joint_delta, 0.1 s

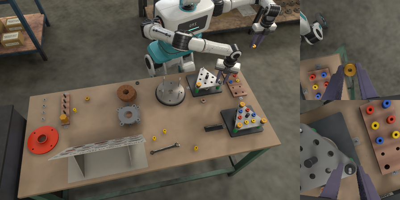R joints 114 -4 -115 78 -59 71 115, 441 67 92, -1 0 -100, 69 72 0, 33. L joints 101 82 -79 120 -77 108 21, 340 380 174, 0 0 -100, 31 95 0, 29. Torso joints 295. Base. Camera 980 -695 1157, -48 24 -84, 44 90 0

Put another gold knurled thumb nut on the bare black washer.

R516506512498510518495507 L496468501505504493568471 B500500500
